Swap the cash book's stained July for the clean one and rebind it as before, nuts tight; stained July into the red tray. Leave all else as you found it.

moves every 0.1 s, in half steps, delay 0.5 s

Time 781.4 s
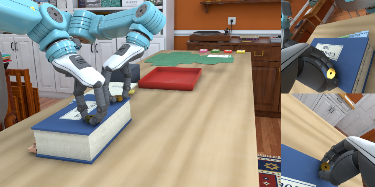C517 R474559404500600500581500441016t515530624i524561625m505560624e408491365 L487559442500600501577500564024t515473625i524433625m507433625e457517503

Lt501487497i500505499m499506498
hold
hold
Lm500506498
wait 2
R500498500
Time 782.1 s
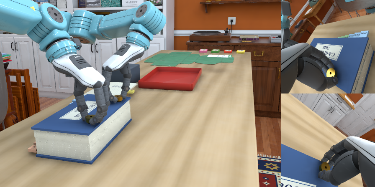C517 R474559404500600500581500441016t515530624i525561625m505560624e408491365 L487559442500600501577500564018t515469624i524436625m506436625e457517503

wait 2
Lt501481494i498509497m500510496
Lt503470488i497514495m499515494
Lt503468486i497515494m499516493
Lt503468486i498516494m499517493
L500500498500496500500
L500500498500490500500
Ri496481492 L500500500498480500500e507506531
L500500500498470500500
L500500500500466500500
L500500500500464500500
L500500500500464500500
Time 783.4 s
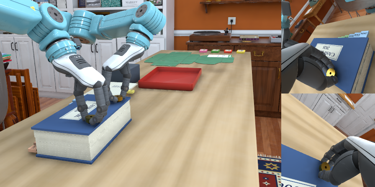C517 R474559404500600500581500441016t515530624i525561625m505560624e408491365 L487559442500600501576500565016t516468624i524438625m506437625e458518503

L500500500500464500500
L500500498500464500500
L500500498500464500500
L500500500498464500500
L500500500498464500500
